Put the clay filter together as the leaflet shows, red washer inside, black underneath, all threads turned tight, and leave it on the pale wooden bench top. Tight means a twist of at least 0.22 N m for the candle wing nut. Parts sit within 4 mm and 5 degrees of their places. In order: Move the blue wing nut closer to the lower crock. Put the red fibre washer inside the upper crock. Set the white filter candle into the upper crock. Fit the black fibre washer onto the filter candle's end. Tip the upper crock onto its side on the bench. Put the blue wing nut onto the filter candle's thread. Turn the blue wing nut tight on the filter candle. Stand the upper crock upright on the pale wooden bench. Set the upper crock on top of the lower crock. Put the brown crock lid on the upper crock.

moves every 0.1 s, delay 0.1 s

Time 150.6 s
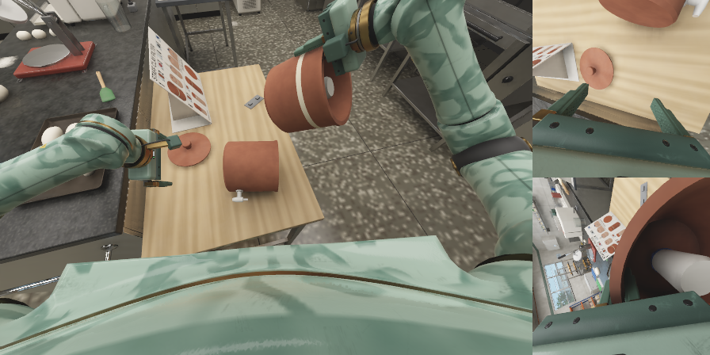C561 R522555362434556550552582476011e603566297 L429608324495591541505542409110e373562259

R499495497 B500500550
B500500559
B500500566
B500500571
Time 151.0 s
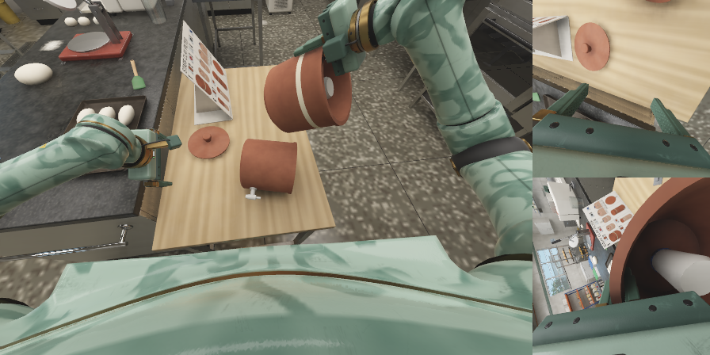C561 R522555362434556550552582476011e603566297 L429608324495591541505542409110e373562259

B500500572
B500500572
B500500569
B500500562
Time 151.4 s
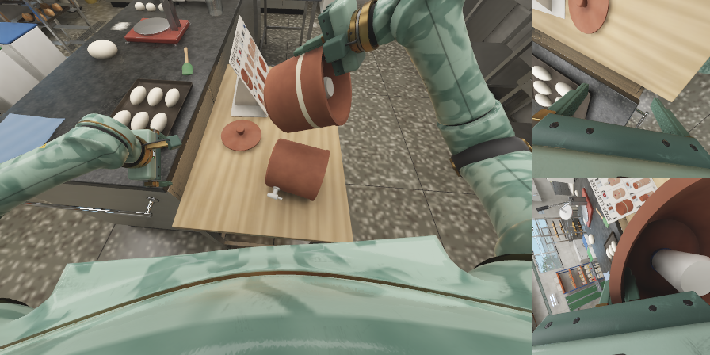C561 R521555362434556550552582476011e601566299 L429608324495591542505542409110e372562256

L500499498 B500500553
B500500543
L500499498 B500500530
B500500517
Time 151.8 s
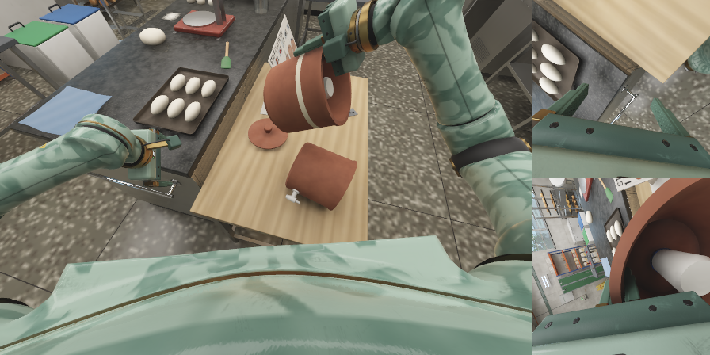C561 R521555362434556550552582476011e603566297 L430608324495591542505542409110e373562259

hold
hold
hold
hold
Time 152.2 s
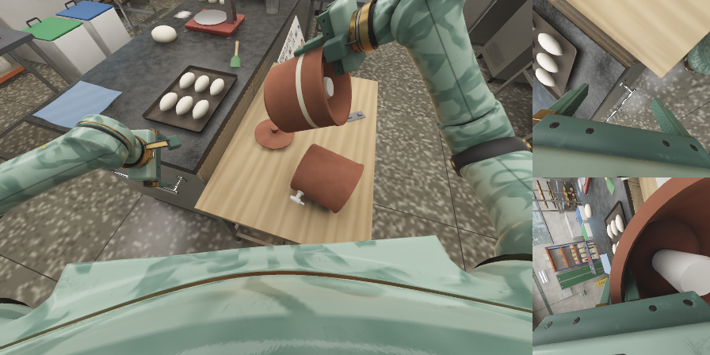C561 R522555362434556550552582476011e603566297 L429608324495591542505542409110e373562259

hold
R522501503500500498500
R543508509501499496500
R553514511502499495500
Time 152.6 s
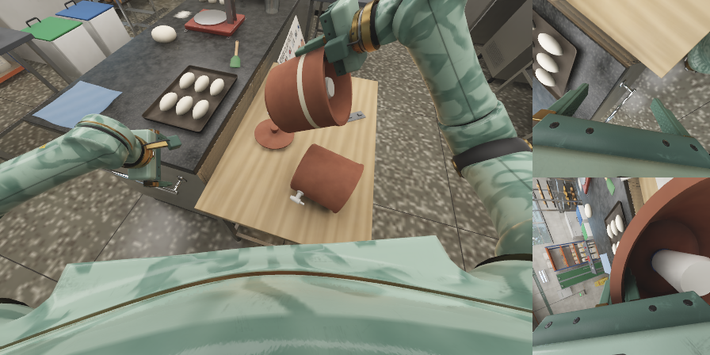C561 R528557364434557549553582476011e608566293 L430608324495591542505542409110e374562259

R551517509501499495500
R546520506499499495500e516504481
R544521505e513506481
R544523504499499497500e513504482
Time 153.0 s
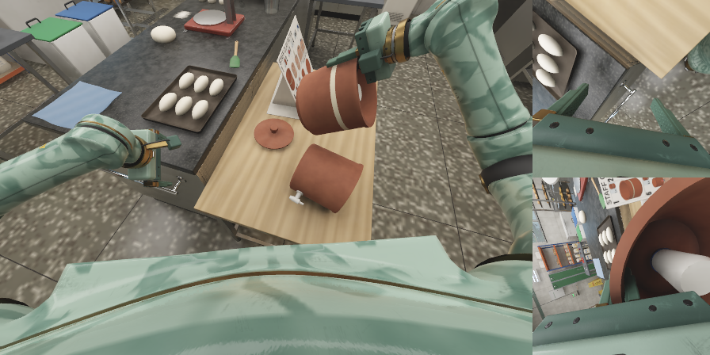C561 R546565368435559549557579479011e613568286 L429608323495591542505542409110e373562259

R545525503498498496500e511500485
R545525502498498496500e509499488
R543525502499499496500e507501490
R541527501498498496500e504501494
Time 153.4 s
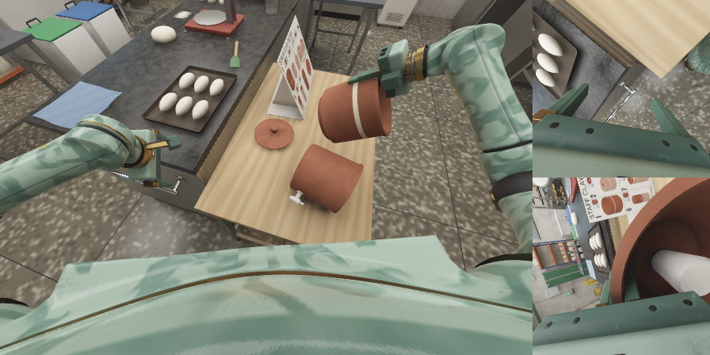C561 R565579370435560546559578481011e617571279 L429608324495591542505542409110e373562259

R540528501498497496500e502499498
R539529500497497496500e500499501
R538531499496497495500e497499506
R532533499496495495500e492499511
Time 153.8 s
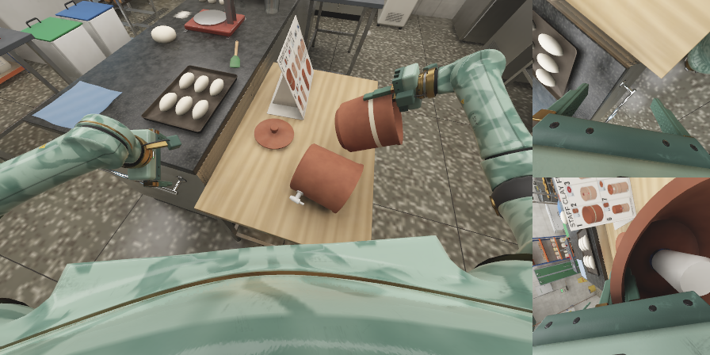C561 R585595372434564540563576482011e616572279 L429608323495591542505542409110e373562259

R524533498496494495500e489498515
R512523498e492499510
R504511498e498500503
R500504497e499501501
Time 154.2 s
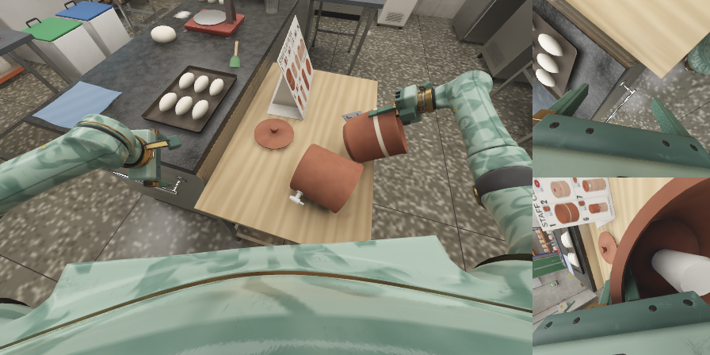C561 R594609372434567533566573484011e612573283 L429608323495591541505542409110e373562259

R498504497499500497500e499501501
R490503500498500492500e499500502
R480502502497499486500e498499504
R476504503496499483500e495499507
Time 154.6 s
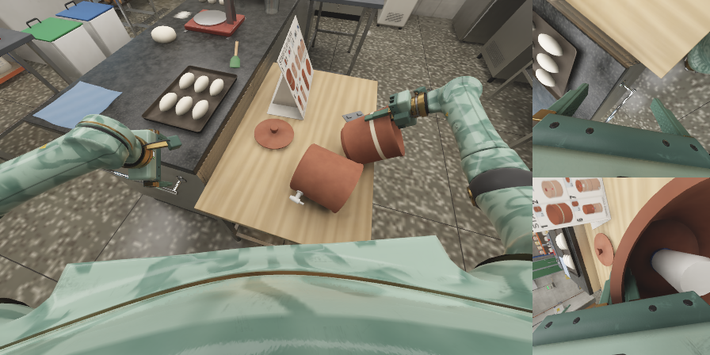C561 R592613373438571533570570482011e611574283 L429608324495591542505542409110e373562259

R477505503496499484500e492499510
R478505503497499485500e490498511
R478506503497499485500e488498513
R478509503497499484500e485499514
